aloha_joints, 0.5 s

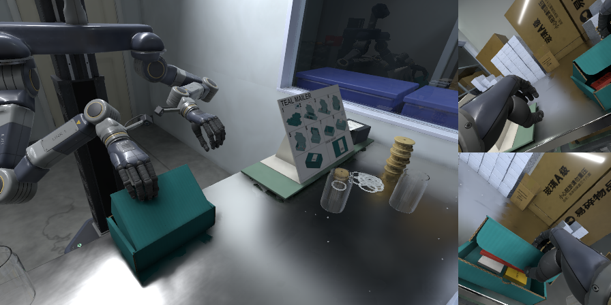R joints 23 43 -69 113 -6 -90 53, 516 -51 878, 38 0 -93, 93 0 38, 47, tips 16 17 125, 21 78 125, 4 79 125, -13 77 121, -28 77 110. L joints 85 63 -113 138 -9 -60 71, 449 209 893, 57 -1 -82, -82 1 -57, 31, tips 15 -24 124, 21 -69 125, 4 -70 125, -13 -70 121, -28 -72 109. Torso joints 466. Base. Camera 1009 -255 1275, -62 61 -49, 68 73 5
[1.486, 1.104, -1.968, 2.400, -0.160, -1.040, 1.247, 0.32, 0.015, -0.024, 0.124, 0.021, -0.069, 0.125, 0.004, -0.070, 0.125, -0.013, -0.070, 0.121, -0.028, -0.072, 0.109, 0.398, 0.743, -1.200, 1.980, -0.102, -1.575, 0.923, 0.49, 0.016, 0.017, 0.125, 0.021, 0.078, 0.125, 0.004, 0.079, 0.125, -0.013, 0.077, 0.121, -0.028, 0.077, 0.110, 0.466, 0.000, 0.000, 0.000]

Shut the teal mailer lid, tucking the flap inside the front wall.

[1.765, 1.221, -1.966, 2.336, -0.151, -0.736, 1.305, 0.32, 0.015, -0.024, 0.124, 0.021, -0.069, 0.125, 0.004, -0.070, 0.125, -0.013, -0.070, 0.121, -0.028, -0.072, 0.109, 0.717, 0.483, -1.629, 1.998, -0.627, -1.251, 1.090, 0.33, 0.017, 0.022, 0.124, 0.021, 0.075, 0.125, 0.004, 0.078, 0.125, -0.013, 0.076, 0.121, -0.028, 0.076, 0.110, 0.467, 0.000, 0.000, 0.000]
